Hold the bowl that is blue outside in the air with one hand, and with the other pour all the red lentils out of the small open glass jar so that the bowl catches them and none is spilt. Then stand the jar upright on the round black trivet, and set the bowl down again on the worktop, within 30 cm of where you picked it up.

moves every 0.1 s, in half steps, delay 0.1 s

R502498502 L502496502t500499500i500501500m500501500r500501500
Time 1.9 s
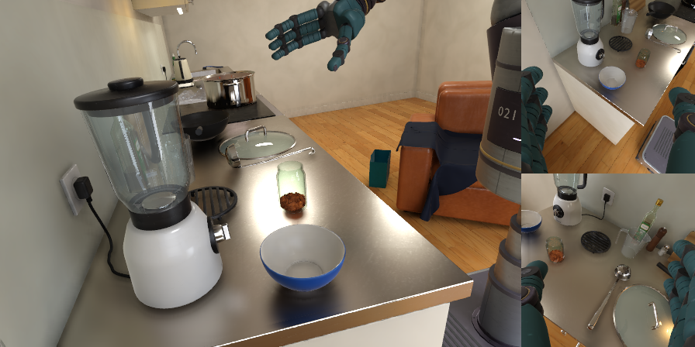C525 R530521501424543450437476574202t500381732i537616735m500616735r463616735e630378550 L557507303437550559566495575202t500620732i537383734m500383734r463383734e664386313

R502502498t500506500i500494500m500494500r500494500 L499504510502498498500t500494500i500506500m500506500r500506500
R503508492t500511500i500489500m500489500r500489500 L494514519505494494500t500488500i500512500m500512500r500512500
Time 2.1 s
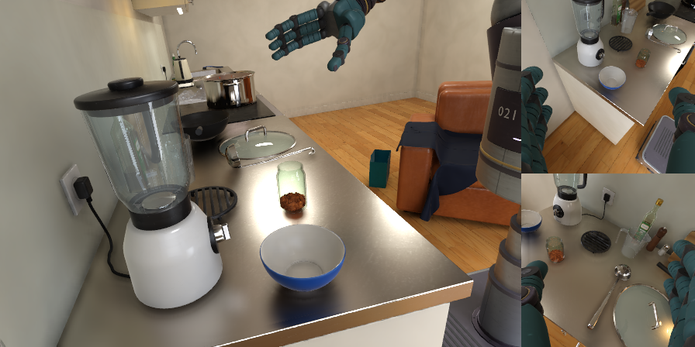C525 R531521500425543450437476574202t500382732i537615735m500615735r463615735e630378551 L557508303437550559566494575202t500618732i537385735m500385735r463385735e664386313

R502518484498498500500t500511500i500489500m500489500r500489500 L486530533507486491500t500489500i500512500m500512500r500512500
R499526478496498500500t500509499i500489499m500489499r500489499 L481540540512480485500t500491500i500511500m500511500r500511500
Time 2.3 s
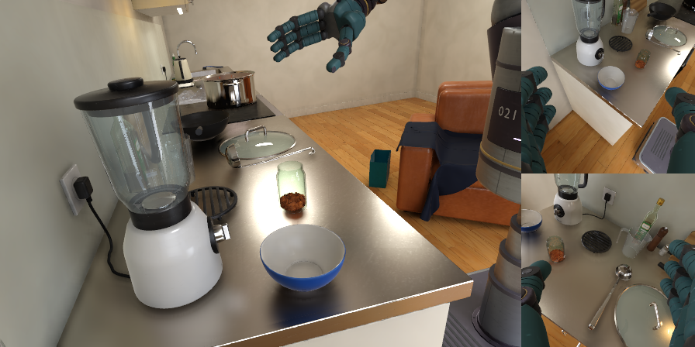C525 R531523499425543450437476574187t500391732i537606735m500606735r463606735e628379551 L556511306436551558562490578186t500609732i537395735m500395735r463395735e663386313

R497536471494498499500t500507499i500489499m500489499r500489499 L480546548514476482500t500493500i500511500m500511500r500511500
R498542466494498499500t500506500i500489500m500489500r500489500 L478548550514474480500t500494500i500511500m500511500r500511500
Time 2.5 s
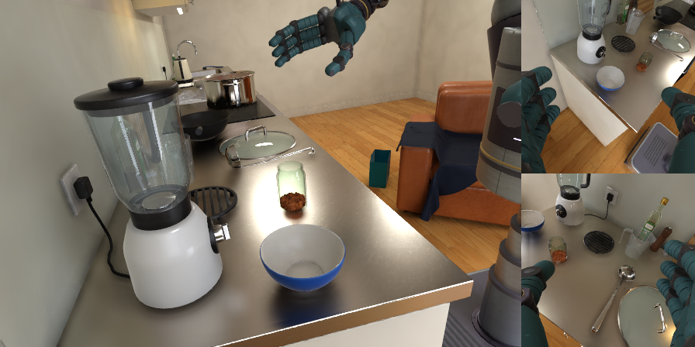C525 R530527496425542448436477574175t500395732i537599734m500599734r463599734e623383553 L553516311435552555555481582176t500605732i537401735m500401735r463401735e661386313

R498548462494498499500t500506500i500488500m500488500r500488500 L478546550516472480500t500494500i500511500m500511500r500511500
R499552458494496499500t500507500i500489500m500489500r500489500 L479546546516472480500t500493500i500511500m500511500r500511500
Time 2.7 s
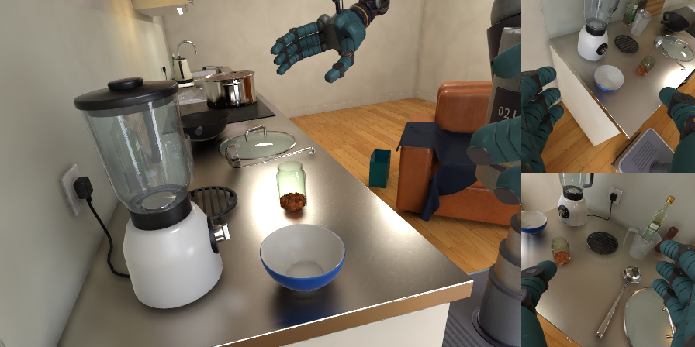C525 R529532491426541447436479574165t500399732i537592735m500592735r463592735e617389555 L550522316433553552544472585165t500601733i537408735m500408735r463408735e660387314

R502554452492496499500t500508500i500495500m500495500r500495500 L481544544517472478500t500492500i500511500m500511500r500511500
R506552450490496499500t500509499i500496500m500496500r500496500 L481542542517474478500t500491499i500511500m500511500r500511500
